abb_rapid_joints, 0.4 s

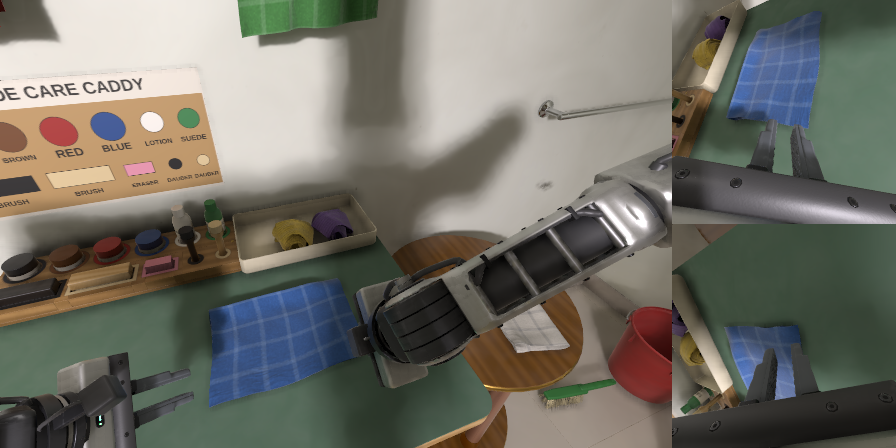R joints 97 36 -123 131 40 -67 12, 394 -108 843, 51 9 -86, -85 -14 -51, 18. L joints 70 74 -109 135 16 -26 6, 366 149 842, 53 -56 -63, -81 -14 -56, 18. Torso joints 377. Base. Head -10 37. Camera 126 -15 1265, 79 -14 -60, -17 -99 0
T_ROB_R: MoveAbsJ [97.0,36.1,-123.3,130.9,40.4,-66.8,11.9], vmax, fine, tool0;
T_ROB_R: g_MoveTo 18.0;
T_ROB_L: MoveAbsJ [70.0,74.3,-108.8,134.9,15.9,-25.5,5.9], vmax, fine, tool0;
T_ROB_L: g_MoveTo 17.9;
Set_torso [377.2];
Set_base [0.0,0.0,0.0];
Set_head [-9.9,37.0];

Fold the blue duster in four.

T_ROB_R: MoveAbsJ [102.0,37.1,-124.4,129.2,47.2,-60.9,0.1], vmax, fine, tool0;
T_ROB_R: g_MoveTo 54.0;
T_ROB_L: MoveAbsJ [71.0,70.9,-105.3,139.2,20.4,-38.8,13.9], vmax, fine, tool0;
T_ROB_L: g_MoveTo 53.9;
Set_torso [378.1];
Set_base [0.0,0.1,0.0];
Set_head [-9.9,36.9];
